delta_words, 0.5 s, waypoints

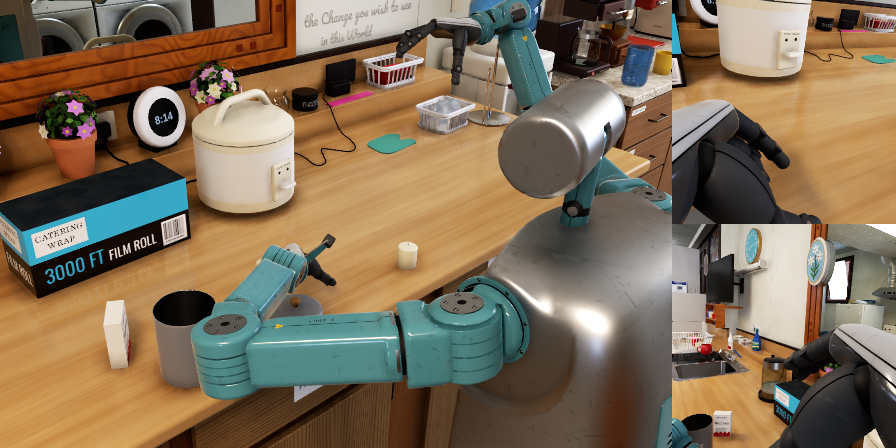R 189 368 1298, -42 62 -66, -89 -42 16, 96, tips 15 -12 123, 21 106 124, 4 106 125. L -15 751 1141, 59 69 42, 57 2 -82, 32, tips 15 -14 125, 15 -79 125, 7 -44 74. Camera 827, 1 49 87, 100 -2 0

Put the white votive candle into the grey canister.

R right 0 tipaway 0t500500500 L right 84 up 14 away 74 tipnear 9 cw 12 tipleft 15 close 1t500500500i500500500m500500500
